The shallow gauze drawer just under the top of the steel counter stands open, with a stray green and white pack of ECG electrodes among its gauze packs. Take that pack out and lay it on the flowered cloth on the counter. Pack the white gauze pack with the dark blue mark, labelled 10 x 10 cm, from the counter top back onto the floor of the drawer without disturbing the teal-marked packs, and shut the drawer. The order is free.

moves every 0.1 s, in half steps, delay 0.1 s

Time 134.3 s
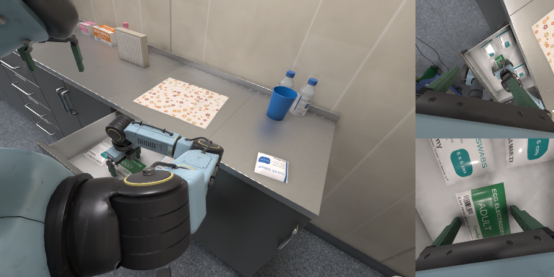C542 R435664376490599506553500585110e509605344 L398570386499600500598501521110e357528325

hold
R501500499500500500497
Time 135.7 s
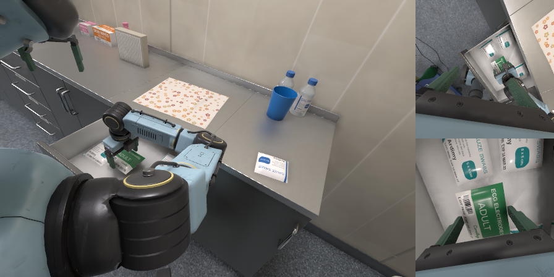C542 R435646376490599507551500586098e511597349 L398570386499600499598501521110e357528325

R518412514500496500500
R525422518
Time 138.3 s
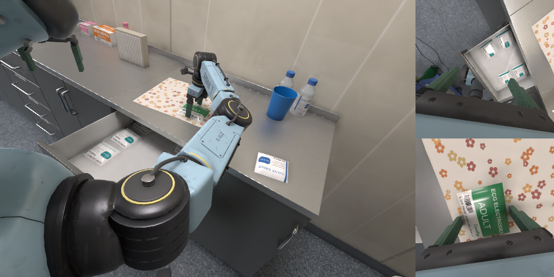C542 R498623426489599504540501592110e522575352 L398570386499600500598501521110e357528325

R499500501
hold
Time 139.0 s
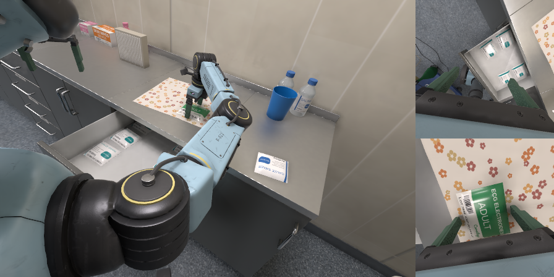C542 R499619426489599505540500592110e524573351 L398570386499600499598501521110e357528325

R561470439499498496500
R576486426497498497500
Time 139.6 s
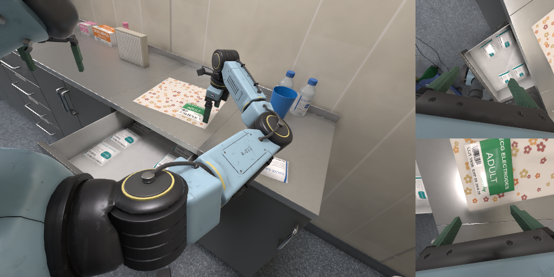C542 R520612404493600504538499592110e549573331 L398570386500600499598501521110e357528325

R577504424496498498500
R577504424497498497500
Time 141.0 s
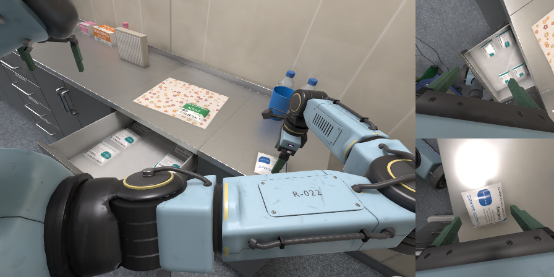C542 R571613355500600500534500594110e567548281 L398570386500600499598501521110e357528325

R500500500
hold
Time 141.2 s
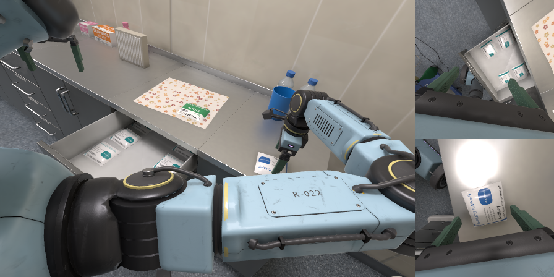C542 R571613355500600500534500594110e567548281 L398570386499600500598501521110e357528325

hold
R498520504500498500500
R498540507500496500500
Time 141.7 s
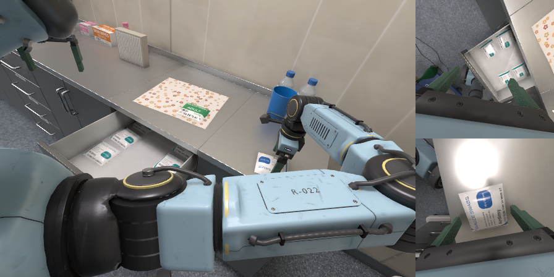C542 R570619356500600500533500595110e567549283 L398570386499600500598501521110e357528325

R500520500
hold
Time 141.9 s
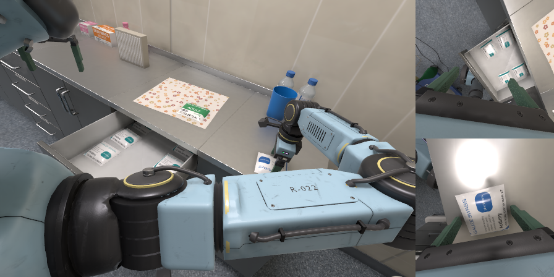C542 R570622356500600500533500595110e567549283 L398570386499600500598501521110e357528325

hold
R500500500500500500497
hold
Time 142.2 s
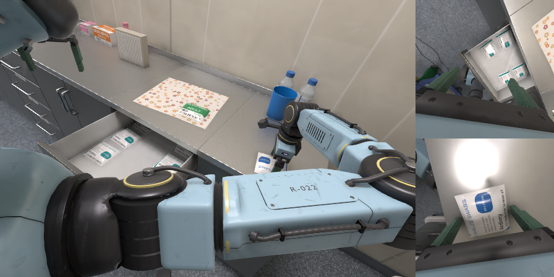C542 R570622356500600500533500595110e567549283 L398570386499600500598501521110e357528325

R500500500500500500497
hold
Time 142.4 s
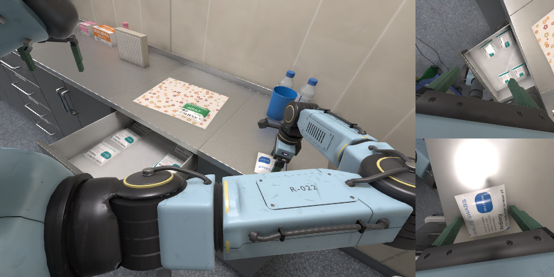C542 R570622356500600500533500595104e567549283 L398570386499600500598501521110e357528325

R500498500500500500497
hold
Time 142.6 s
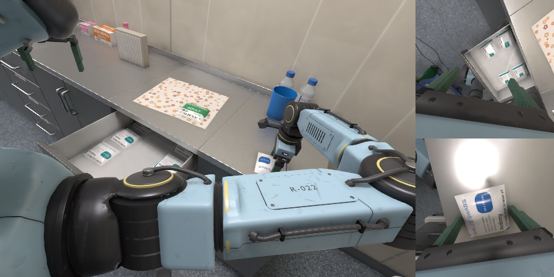C542 R570622356500600500533500595101e567549283 L398570386499600500598501521110e357528325

R500500500500500500497
hold
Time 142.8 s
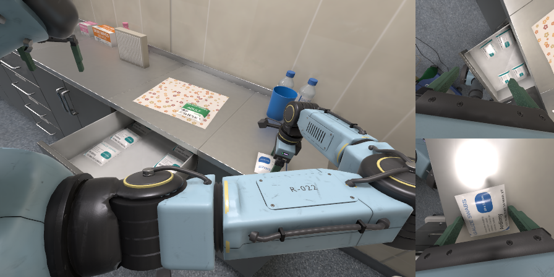C542 R570622356500600500533500595100e567549283 L398570386499600500598501521110e357528325

R500498500500500500497
R500484500
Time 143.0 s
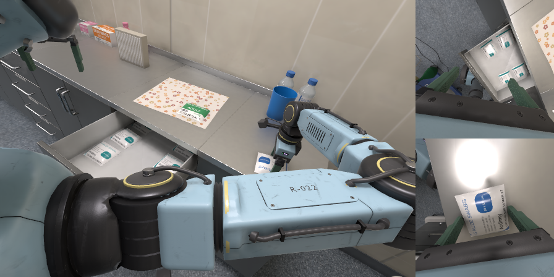C542 R570622356500600500533500595099e567549283 L398570386499600500598501521110e357528325

R500470500
R496466501
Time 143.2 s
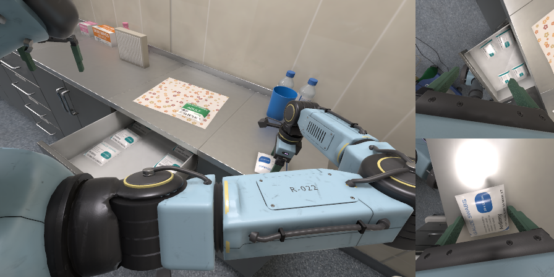C542 R570620356500600500533500595098e567549283 L398570386499600499598501521110e357528325

R493472501
R494484500
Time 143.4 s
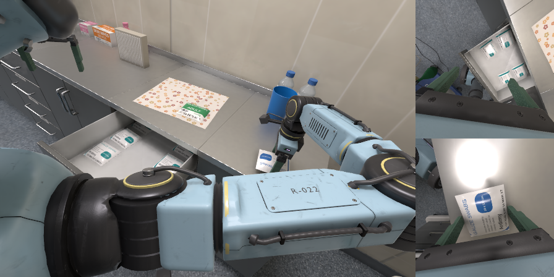C542 R570616356500600500533500595098e567548282 L398570386499600500598501521110e357528325

hold
hold
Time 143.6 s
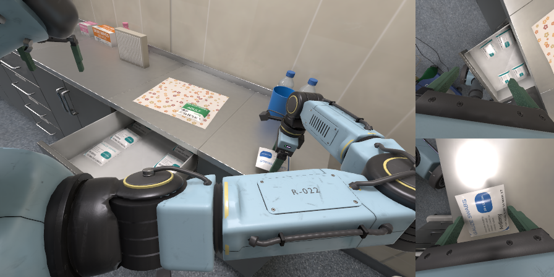C542 R569615356500600500533500594098e567548282 L398570386499600500598501521110e357528325

hold
R467502506500502500500
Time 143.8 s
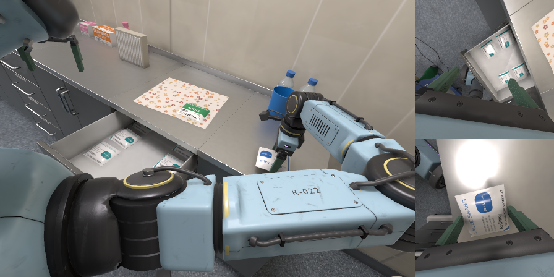C542 R569615356500600500533500594098e567548282 L398570386499600500598501521110e357528325

R434502511
R410502514499504499500
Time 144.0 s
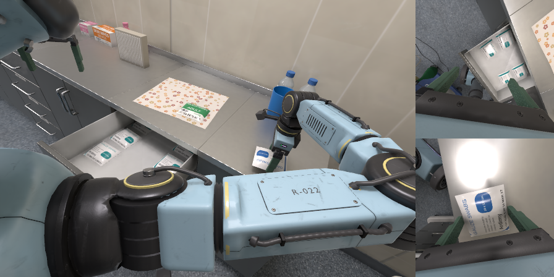C542 R562615358500600500534500594098e567549283 L398570386499600500598501521110e357528325

R396502517
R390504516500504500500
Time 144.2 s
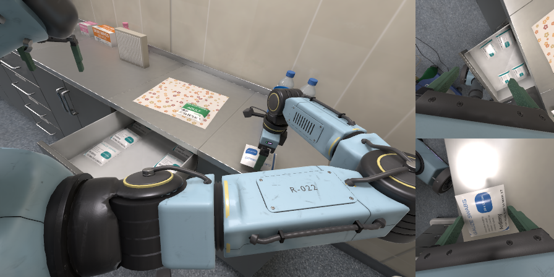C542 R551615360501600500535500594098e567550287 L398570386499600500598501521110e357528325

R390504516500504500500
R392502518500504500500
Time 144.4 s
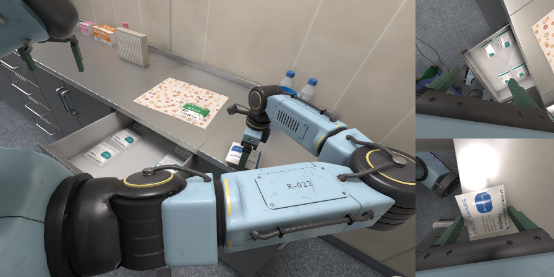C542 R539616361501600500537500593098e567554292 L398570386499600500598501521110e357528325

R393502519500504500500
R392502518499506501500
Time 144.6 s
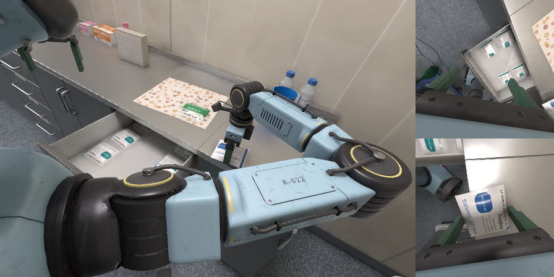C542 R527616364501600500538500592098e566558300 L398570386499600500598501521110e357528325

R389502518
R390502519501504501500e464552585
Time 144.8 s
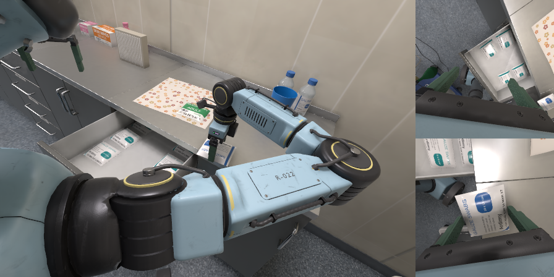C542 R515617366500600500540500592098e563565309 L398570386499600500598501521110e357528325

R392504518501504499500e455544587
R392502518500504500500e447542587
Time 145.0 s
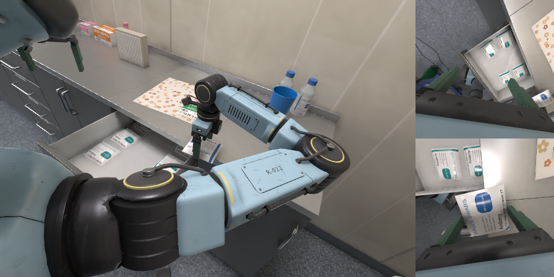C542 R503617368500600500541500591098e558570318 L398570386499600500598501521110e357528325

R390502519500504500500
R393504519500504500500
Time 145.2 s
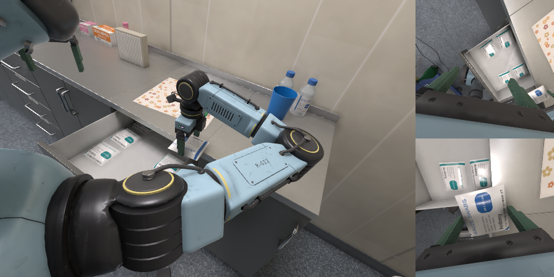C542 R491617370500600500543500590098e551575328 L398570386499600500598501521110e357528325

R392504518501504501500
R389502518501506501500e419518571
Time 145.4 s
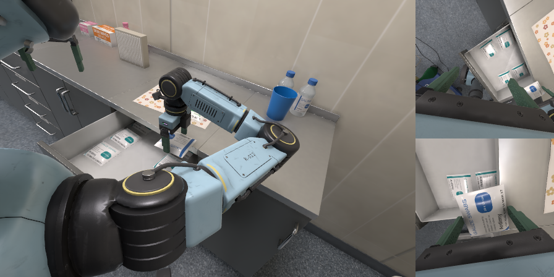C542 R479618372500600500544500590098e543578336 L398570386499600500598501521110e357528325

R392504518e415502567
R390510519500504500500e412496561
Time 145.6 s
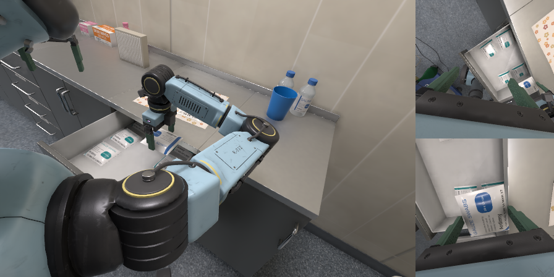C542 R467618374500600500546500589098e533579344 L398570386499600500598501521110e357528325

R394520518500504500500e413494553
R402536517501504501500e418504540
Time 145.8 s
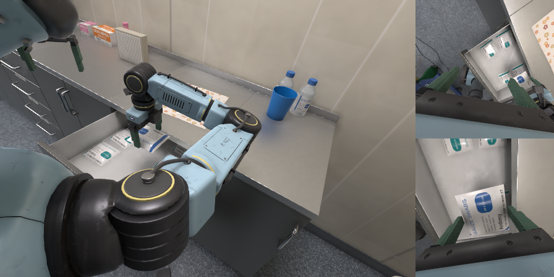C542 R455620376500600500548500588098e524578350 L398570386499600500598501521110e357528325

R409554516501504501500e422522528
R426574514501504501500
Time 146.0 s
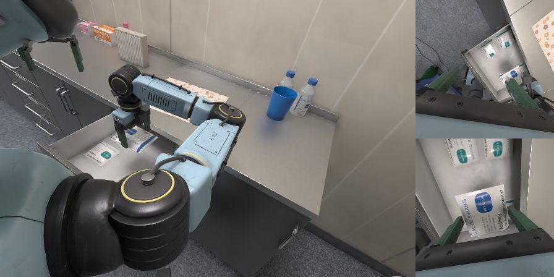C542 R445626378500600500549500587098e515580353 L398570386499600500598501521110e357528325

R444592510501506501500
R466606507
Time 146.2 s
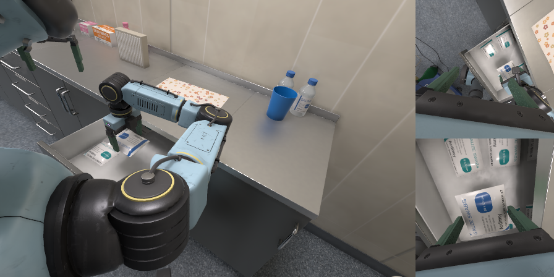C542 R439636379500600500551500586098e509585354 L398570386499600500598501521110e357528325

R483608505499504501500
R494606503499504501500
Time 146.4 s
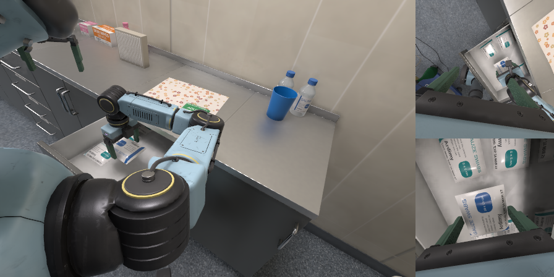C542 R436647379500600500552500585098e506590353 L398570386499600500598501521110e357528325

R500594503501504501500
R501572501
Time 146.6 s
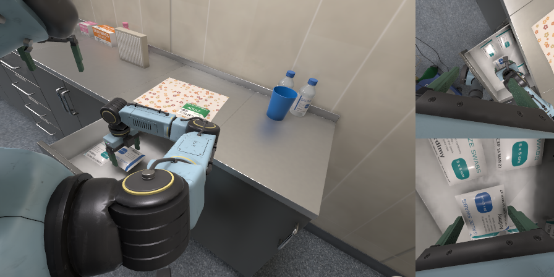C542 R436658379500600500553500585098e505595351 L398570386499600500598501521110e357528325

R500546500501500501512
R500522500
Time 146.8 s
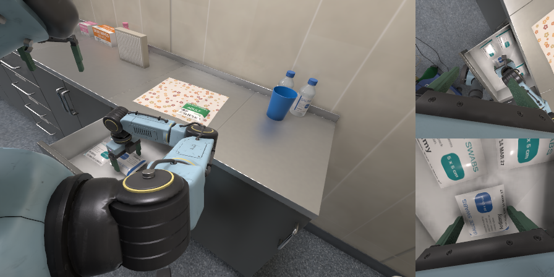C542 R436663379500600500553500585099e504597350 L398570386499600500598501521110e357528325

R501506501500500500500
hold
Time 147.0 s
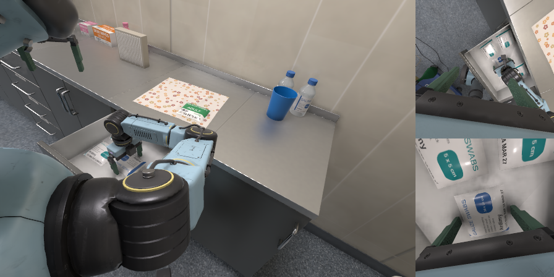C542 R436664379500600500553500585110e504598350 L398570386499600500598501521110e357528325

hold
hold
R501470499
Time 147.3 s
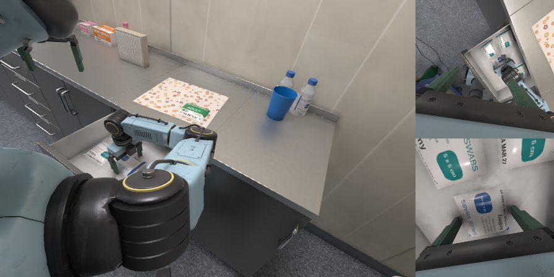C542 R436664379500600500553500585110e504598350 L398570386499600500598501521110e357528325

R500438497503500500492
R497412494509500498500
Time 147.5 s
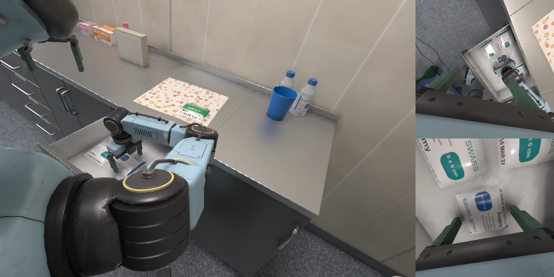C542 R436658379500600501553499585103e505595351 L398570386499600499598501521110e357528325

R495404486513498496492
R490404471516498496500
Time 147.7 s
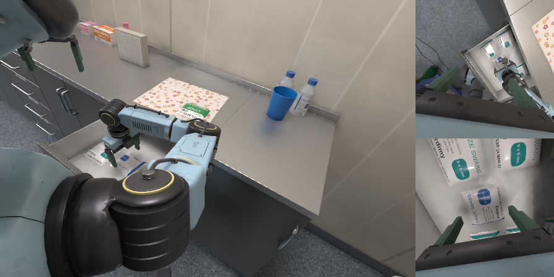C542 R436647378501600506553495585095e506591352 L398570386500600499598501521110e357528325

R481412455516498496492
R472430436516498496500
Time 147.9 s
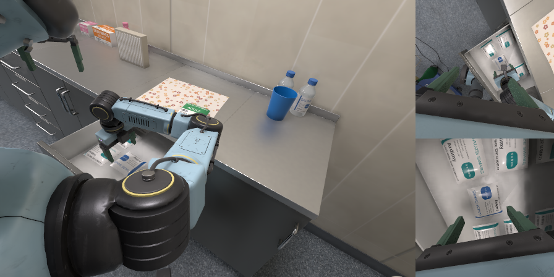C542 R434637373502599512552489585088e506588354 L398570386499600499598501521110e357528325

R465446423516500496492e462466518
R463466415514500495500e452444525
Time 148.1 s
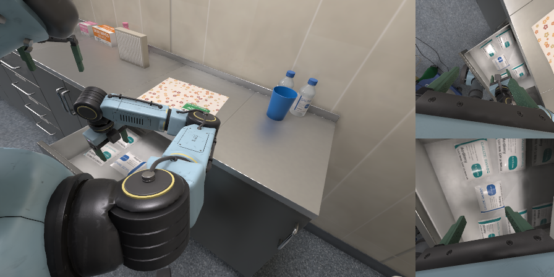C542 R430631365503598518552483584080e502585356 L398570386499600499598501521110e357528325

R460480412514498495492e435434524
R459492408516498496500e423434519
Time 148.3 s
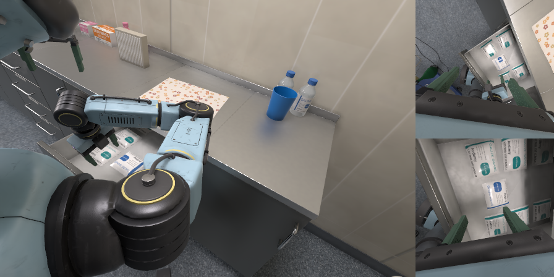C542 R425628356504597524551477583072e495578358 L398570386499600499598501521110e357528325

R459496408516500496492e406432513
R459502408514500498500e390434501
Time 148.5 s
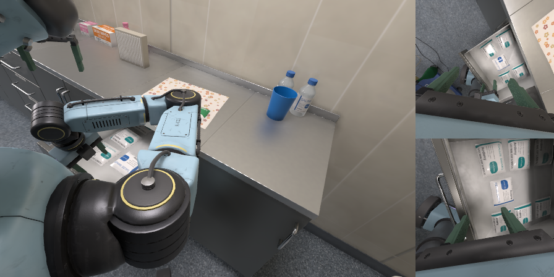C542 R420628345505595530550471582064e485571360 L398570386499600499598501521110e357528325

R457508412514498498492e382440489
R458524419516498496500e377468475
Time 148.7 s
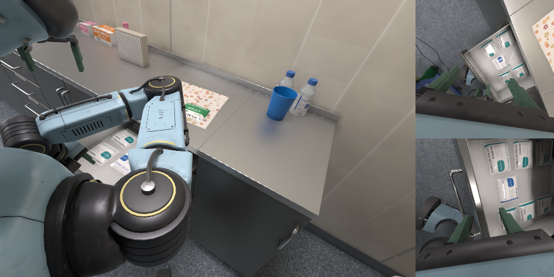C542 R415628335506593536549466580056e472564359 L398570386499600499598501521110e357528325

R461544430516500496492e380490463
R470570465514500498500e412514466
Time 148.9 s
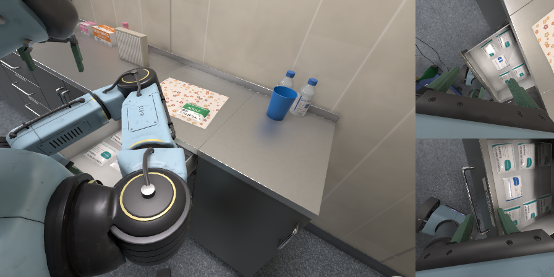C542 R411633327507591542548460578048e459563355 L398570386499600499598501521110e357528325

R483588502514498498492e449534476
R495586527511498498500e482544489
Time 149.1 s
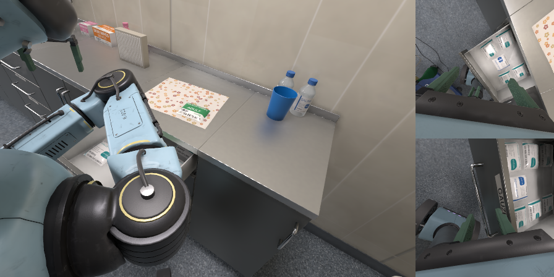C542 R409642327508588547548455576040e453566352 L398570386499600499598501521110e357528325

R501574537507498499492e506548497
R503558533e514540501
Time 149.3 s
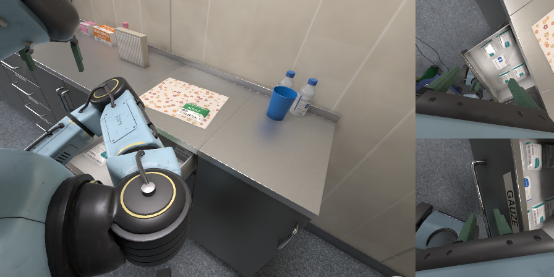C542 R409651331509586550547452574032e453571352 L398570386500600500598501521110e357527325

R505540523501500501500e513526502
R502520511
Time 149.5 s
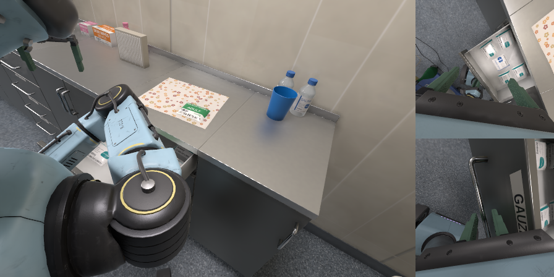C542 R409655333508586550547452574032e454574352 L398570386499600500598501521110e357528325

hold
hold
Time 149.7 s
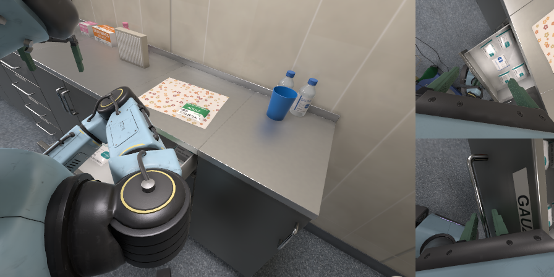C542 R410656334508586550547452574032e454575352 L398570386499600500598501521110e357528325

R500500500500500500492
hold
R500500500500500500492
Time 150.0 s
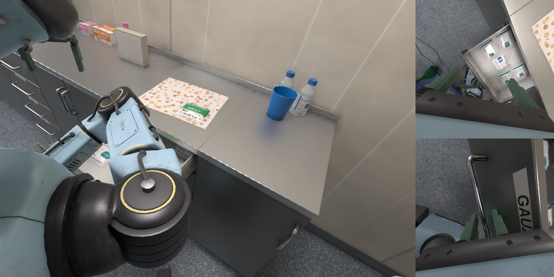C542 R410656334508586550547452574023e454575352 L398570386499600500598501521110e357528325

R500500500500500500492
R500500500500500500492
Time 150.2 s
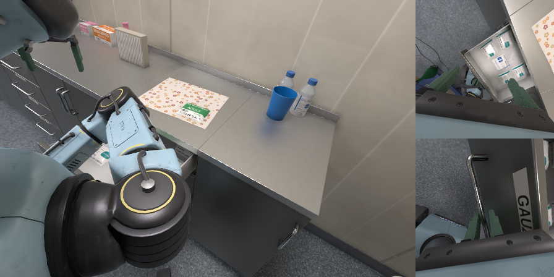C542 R410656334508586550547452574015e454575352 L398570386499600500598501521110e357528325

R500500500500500500494
R500500500500500500495
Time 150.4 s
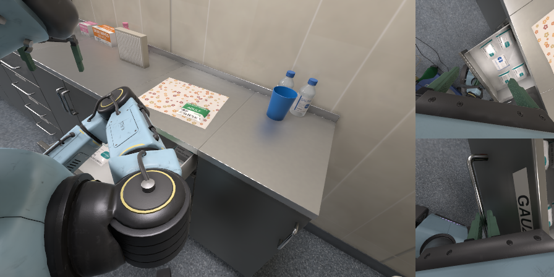C542 R410656334508586550547452574010e454575352 L398570386499600500598501521110e357528325

hold
hold
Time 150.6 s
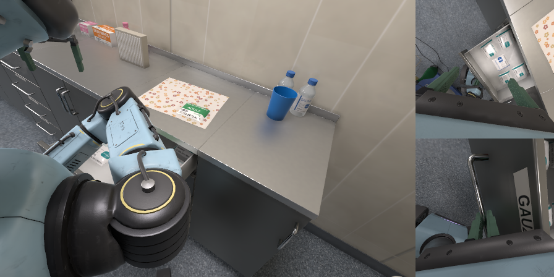C542 R410656334508586550547452574010e454575352 L398570386499600500598501521110e357528325

R499498501500502500496
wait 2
R513498523
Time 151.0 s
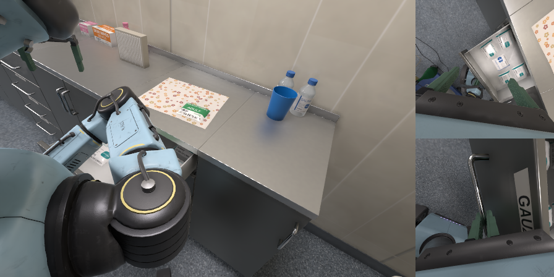C542 R410656334508586550546452575010e454575352 L398570386499600500598501521110e357528325

R528498545
R544498571
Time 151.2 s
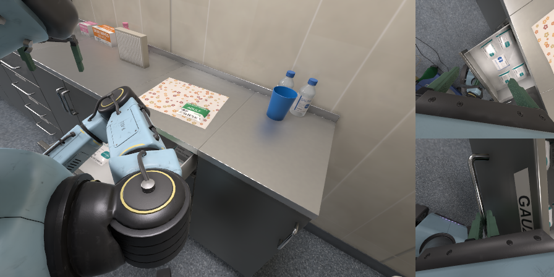C542 R411656336508586550546452575010e459573354 L398570386500600500598500521110e357528325

R551498583
R555496590
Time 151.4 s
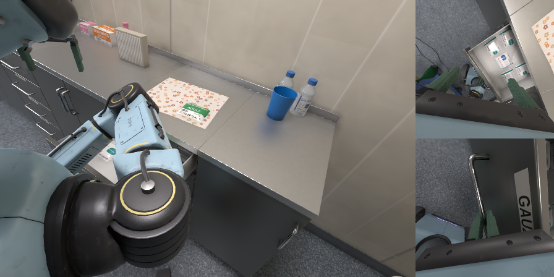C542 R416657344508586550546453575010e466571357 L398570386500600500598501521110e357528325

R557496592e577470519
R558496593e576466515
